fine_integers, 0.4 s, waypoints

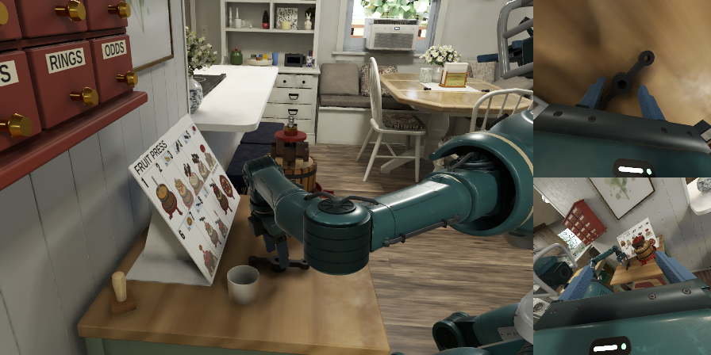R 325 -323 446, 30 95 -7, 86 -30 -41, 110. L 347 419 38, -4 -20 -98, -99 17 0, 58. Base. Camera -246 880 550, 75 -54 -40, -58 -82 2
32524,-32269,44581,-16090,-7187,-10933,11000,34738,41855,3838,19167,-22767,1969,5777,0,0,0

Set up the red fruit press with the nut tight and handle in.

32525,-32266,44581,-16089,-7188,-10933,11000,34693,41616,1852,19078,-22837,1951,5827,12,-23,4
